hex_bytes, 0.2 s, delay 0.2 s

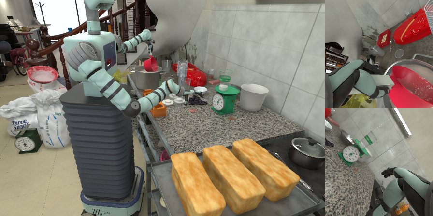R 210 505 1037, 46 89 2, 84 -44 31, 81, tips 13 -23 96, 18 101 97, 3 101 98. L -110 378 1860, -12 99 2, -34 -2 -94, 27, tips 13 -19 105, 17 -58 106, 4 -58 105. Base. Camera 731, 1 47 88, 100 -3 0

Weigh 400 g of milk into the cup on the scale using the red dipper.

80080080080080080000080080080080080080080080080081A7FC8CA800800800DB0800800800800800800800800800800800800
